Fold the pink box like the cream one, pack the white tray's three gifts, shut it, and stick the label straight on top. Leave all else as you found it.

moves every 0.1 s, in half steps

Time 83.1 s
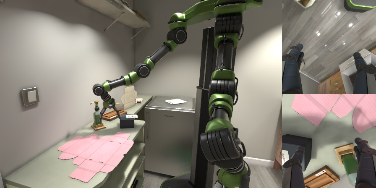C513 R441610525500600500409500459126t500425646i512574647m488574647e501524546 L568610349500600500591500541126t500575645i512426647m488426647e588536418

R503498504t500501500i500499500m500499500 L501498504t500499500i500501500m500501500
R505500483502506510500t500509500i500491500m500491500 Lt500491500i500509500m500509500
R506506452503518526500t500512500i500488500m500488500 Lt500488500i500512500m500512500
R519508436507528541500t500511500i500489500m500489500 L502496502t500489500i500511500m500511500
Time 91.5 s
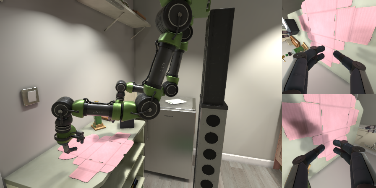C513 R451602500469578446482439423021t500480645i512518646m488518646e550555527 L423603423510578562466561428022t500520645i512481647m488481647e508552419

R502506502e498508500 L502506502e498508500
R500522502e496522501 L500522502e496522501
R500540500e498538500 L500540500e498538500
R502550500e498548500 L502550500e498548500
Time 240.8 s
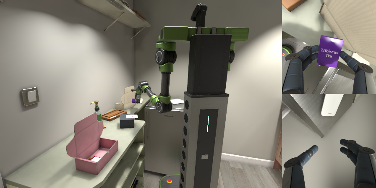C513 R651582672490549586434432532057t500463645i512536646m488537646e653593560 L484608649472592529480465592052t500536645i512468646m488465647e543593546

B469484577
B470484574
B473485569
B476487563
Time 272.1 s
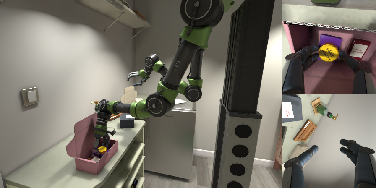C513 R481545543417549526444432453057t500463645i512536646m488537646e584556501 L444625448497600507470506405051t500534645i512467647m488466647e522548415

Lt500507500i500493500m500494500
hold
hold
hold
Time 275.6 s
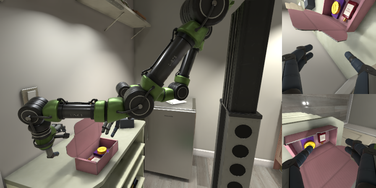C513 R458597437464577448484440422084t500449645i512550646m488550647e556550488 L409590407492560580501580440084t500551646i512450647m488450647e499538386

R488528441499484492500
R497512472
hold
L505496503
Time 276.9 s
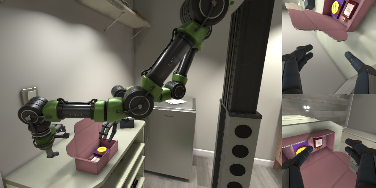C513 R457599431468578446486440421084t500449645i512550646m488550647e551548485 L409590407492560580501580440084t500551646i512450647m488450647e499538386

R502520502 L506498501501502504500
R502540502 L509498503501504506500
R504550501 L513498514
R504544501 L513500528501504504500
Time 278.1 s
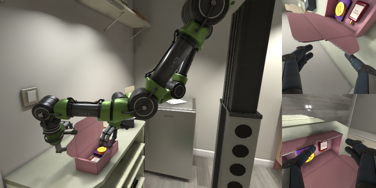C513 R457608432468579448486442420076t500456645i512550646m488550647e550547484 L412591418492560580499580440084t500551646i512450647m488450647e503541391

Rt500485501
Rt500484501
Rt500483500 L498498498
Rt500482500
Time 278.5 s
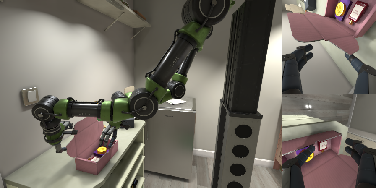C513 R457608432468579448486442420078t500454646i512550646m488550647e550547484 L413591418492560580499580440084t500551646i512450647m488450647e503541390

R505526495492498499500t500482499
R505526495t500481499
Rt500481499
Rt500480498
Rt500479498
Rt500479498 L510502496501492496500
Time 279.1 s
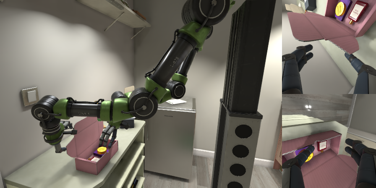C513 R457608432468579448486442420080t500452646i512550646m488550647e549547484 L412591417492560580499580440084t500551646i512450647m488450647e503541390

Rt500478498 L527502489506480489500
L542506484515464479500
Rt500477497 L551506481521454472500
L553506491521454472500
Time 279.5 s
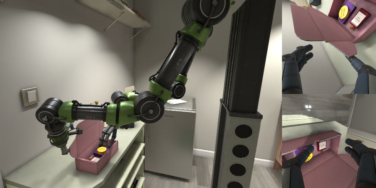C513 R457607432468579448486442420082t500451646i512550646m488550647e549547484 L418592415484556581517583447084t500551645i512450647m488450647e509545389

Rt500477496 L548506508514464477500
L539502526509478484500
Rt500477496 L531500539507492493500
L526496546505504505500
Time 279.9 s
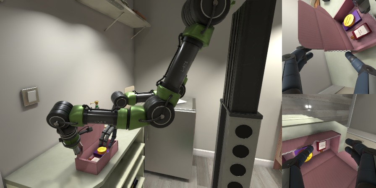C513 R457607431468579448486442420083t500450646i512550646m488550647e549547484 L425592417476552582533584456085t500552645i512450647m488450647e518549390

Rt500477496 L523494551503516516500
L522494553499532529500
L518492554495546540500t500497500
Rt500477496 L516494546490552548500t500497500i500501500m500501500
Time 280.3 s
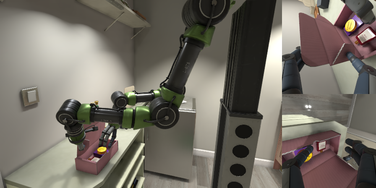C513 R456607431468579448486442420083t500449646i512550646m488550647e549547483 L429591425481549585515587453088t500555645i512449646m488450647e522550392

L514494534489548551500t500494501i500504500m500503500
L514500520485544553500t500492501i500505500m500505500
L514504510483542554500t500491501i500506500m500505500
Rt500477496 L513510504478542559500m500504500
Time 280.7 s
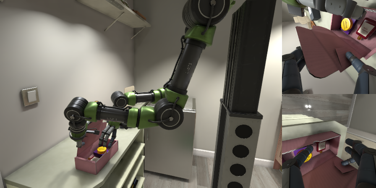C513 R456607431467579448487442420083t500449646i512550646m488550647e549547483 L432591429490552585477582447084t500553646i512450646m488454647e528552394

L512514500472540562500t500494500i500504501m500499500
L512520498464530559500t500496500i500504501
Rt500477496 L510524500456512552500t500498500m500497500
L508522499464494539500t500499500i500504501m500497500
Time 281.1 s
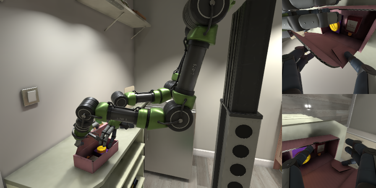C513 R456607431467579448487442420084t500449646i512550646m488550647e549547484 L435594429487562577446561442082t500549646i512447646m488454647e537554395

L506514489479484518500t500501500
L504506475501480494500t500501500i500507501m500501500
L501498461523478472500i500506501m500499500
Rt500476495 L500492451539476457500i500509501m500501500
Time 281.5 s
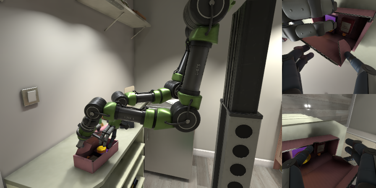C513 R456607431467578447487441420084t500449646i512550646m488550647e549547484 L436595427479566572450556434085t500550646i512444646m488452647e542555395

L500488445548476447500
R507516503 L502486445551476444500t500502500i500503500m500498500
R505488503 L505484446551476444500i500502500m500497500
R509472529 L513488459535490459500
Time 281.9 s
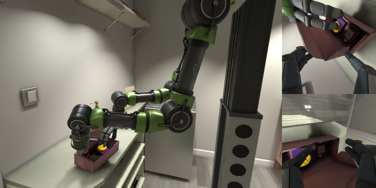C513 R457607431468579447486441420088t500445645i512550646m488550647e550547484 L437593417485546588485586452084t500551646i512449647m488451647e533553391

R518466570490500500500t500481496 L531494480508512490500
R532468610488498500500t500492498 L549500502485532519500i500502500
R540472635488498500500t500514503 L561504514473544533500
R537474644490498500500t500520504 L565508521468544538500
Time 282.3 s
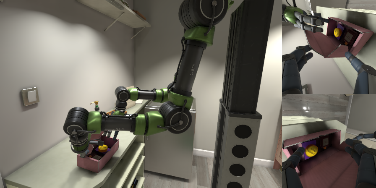C513 R460602446469576443486437424103t500430642i512550646m488550647e558551492 L443593415495547588479586453085t500551646i512449646m488450647e535554391

R523476644492498501500t500518503 L562516530468538540500
R500472638495500505500t500510501 L559528546470524540500
R475464632500500510500m500501500 L559540569474506537500i500504501
R443462614495510509500 L560548587476494539500
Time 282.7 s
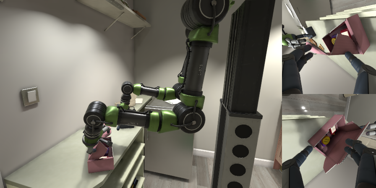C513 R462597469468573440489434426083t500448645i512550646m488547647e564553498 L453596421497561579453569445087t500552646i512446646m488450647e549556394

R409464585483528505500m500504500 L562552599476486539500i500506501
R384470559469542499500m500502500 L554542586484488533500t500499500
R369474541463550496500 L532526555492492522500
R387480528467544496500 L514510524i500503500
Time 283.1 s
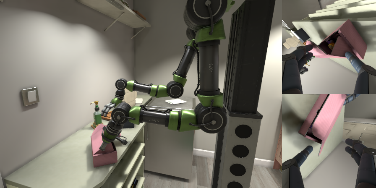C513 R444591481455564438476424439085t500448645i512550646m488550647e551550502 L461603435480567571445553435085t500552646i512450647m488450647e567555392

R427488515479528498500 Lt500498500
hold
R496496501
hold
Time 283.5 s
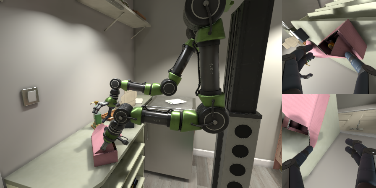C513 R435590483448559438468420450085t500448645i512550646m488550647e545547503 L461604435479567571445552435085t500551645i512450647m488450647e568554392

hold
hold
Li500502500
hold
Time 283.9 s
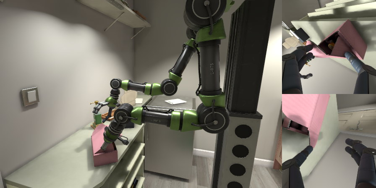C513 R435590484448559438469420450085t500448645i512550646m488550647e545547503 L461604436479567571445552435084t500551645i512451647m488450647e568554392

R502500498
Li500502500
hold
hold
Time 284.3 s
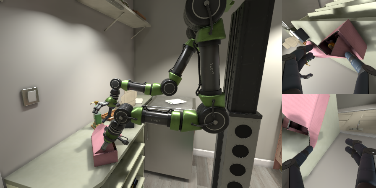C513 R435590483448559438469420450085t500448645i512550646m488550647e545547503 L461604436479567571445552435084t500551645i512450647m488450647e568554392

R506500509 L505492495t500498500i500501500
R511500518 L510482488
R514500524 L515474483
R515498526 L517472481t500501500
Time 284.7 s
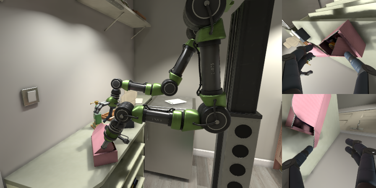C513 R436590486448559438468420450085t500448645i512550646m488550647e546547504 L463601434479567571445552435083t500550645i512451647m488450647e570554392

R515500528 L525476481
R515502528 L531480480
R517504527 L539482481
R519504527 L547484480i500499500
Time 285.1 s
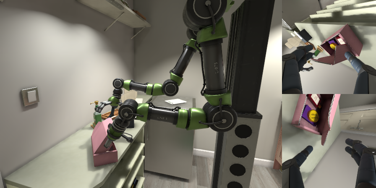C513 R438591491448559438469420450085t500448645i512550646m488550647e548548505 L468598430479567571445552435084t500551645i512451647m488450647e575553392

R521504529 L551484481
R519504527 L551486481
R513504518 L536490488
R508502509
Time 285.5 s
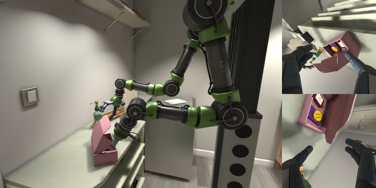C513 R441591495448559438469419450085t500448645i512550646m488550647e550549506 L475596427478567571445552435084t500551645i512450647m488450647e583551392

hold
hold
hold
hold
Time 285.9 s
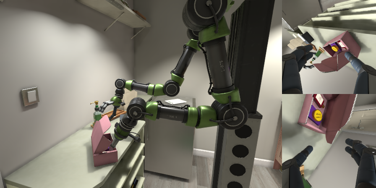C513 R441592495448559438469420450085t500448645i512550646m488550647e550549506 L475596427479567571445552435084t500551645i512450647m488450647e583551392

L504500499
R504496499 L506500499
hold
hold
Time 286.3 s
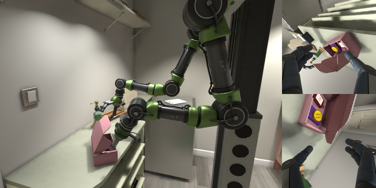C513 R441591495448559438469420450085t500448645i512550646m488550647e550549506 L476596427479567571445552435084t500551645i512450647m488450647e584551392

hold
R504518499492484514500 L495516509497490496500
R507540493487468531500 L489536518494480491500
R521576468493446554500 L479564532492468489500
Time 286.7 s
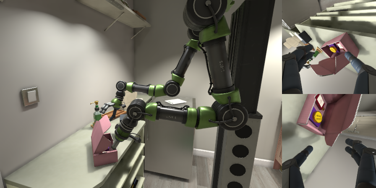C513 R442595494450551430483415451085t500448645i512550646m488550647e551549507 L474600429476569568451552430084t500551645i512450647m488450647e583551391

R532598442504436570500 L472580539488460490500
R528598430512440569500 L470586538489464494500
R515582436515454552500 L473576531492474499500
R505550459511472530500 L483550519496486501500
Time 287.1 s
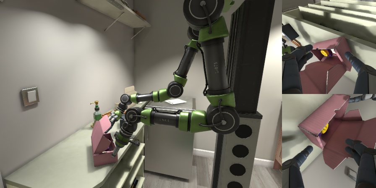C513 R445610483460539417530420448085t500448645i512550646m488550647e555551506 L469614435466573559467549419084t500551645i512450647m488450647e575553387

R500524480507488515500 L492524510
hold
L502500502
hold
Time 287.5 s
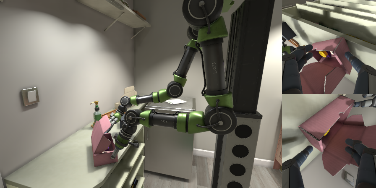C513 R445612481461539417535422447085t500448645i512550646m488550647e555551505 L468615436465574558469549419084t500551645i512450647m488450647e573553387

hold
R505498493 L499500506
R506498487 L496500513
R509498480 L495500517
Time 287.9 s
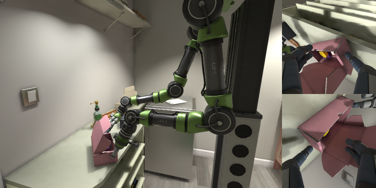C513 R446612480461539417535422447085t500448645i512550646m488550647e555551505 L468616437465574558469549419084t500551645i512450647m488450647e573553387

R509498480 L495498517
R511498482 L495498517
R511498482 L493498516500502500500
R513498481500508500500 L484498503500512500500
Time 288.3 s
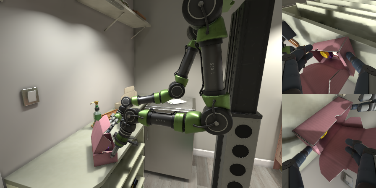C513 R447612477460539417535423447088t500445645i512550646m488550647e557552504 L467615439466574558469549419087t500554645i512450647m488450647e570554387

R517498481498516498500t500503501 L471496487500524500500
R522500478498524498500t500505501 L461496474500534502500t500496501
R522500476498526498500t500507501 L458496469502540502500t500494501
R524500473498526498500t500509501 L456496467502540502500t500493501
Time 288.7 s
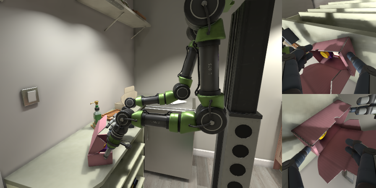C513 R449611475450540423528423443090t500443645i512550646m488550647e565554502 L462615436475575562457548424089t500556645i512450647m488450647e566555391

R521502472496526499500t500510501 L454498470502540502500t500492501
R521502470496526499500t500511502 L454498471502540502500t500491501
R519500468496526499500t500511502 L455498473502542502500t500490501
R518500466496524501500t500512502 L455498475502542502500t500489501
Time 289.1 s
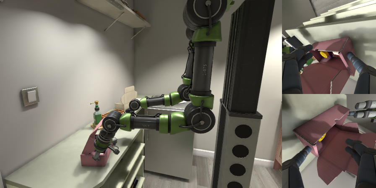C513 R452611472438540433517423438088t500445645i512550646m488550647e573555500 L454615429491575566439549437089t500556645i512450647m488450647e557556394

R516502465496524501500t500513501 L453498478502540502500t500488502
R515502467496524501500t500513501 L455500477502538502500t500487502
R514502473496522501500t500513501 L459500477502534502500t500486502
R513498496 L470498471502524500500t500486501
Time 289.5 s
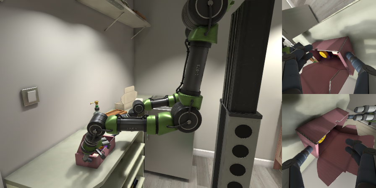C513 R454612468429540442509423436084t500449646i512550646m488550647e578555500 L446615424504574567428548451086t500553646i512450647m488450647e544555395

R513496516t500512500 L480496467502514500500t500487501
R510494521t500509500 L491496473t500490500
R507496515t500504500
R505498505498500500500t500494500 Lt500505499
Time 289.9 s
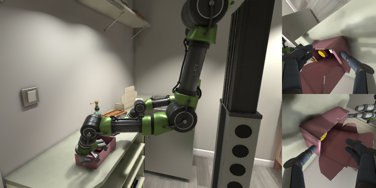C513 R455612470428539442508423437075t500458646i512550646m488550647e581556500 L445615421507574567426549454075t500541646i512450647m488450647e540555394

Rt500491500 Lt500509499
Rt500492499 Lt500509499
hold
R509486503t500496500i500502501m500502500 L498488488502496498500t500504500i500498500m500498500
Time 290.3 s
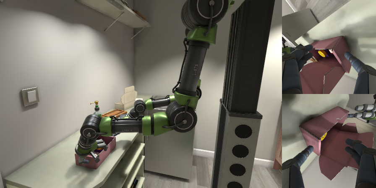C513 R455612470428539442508422438083t500450645i512550646m488551647e581556500 L444615420507574567426549454084t500551645i512450647m488450647e539555394

R521464502t500497500i500502500 L492468467503486491500
R530446499502500498500t500499500i500499500m500499500 L474442446505466483500
R531440491504498497500t500501500 L451418431509442472500t500501500
R521452468508494490500i500499500 L427408444511424461500t500497500i500502500m500502500
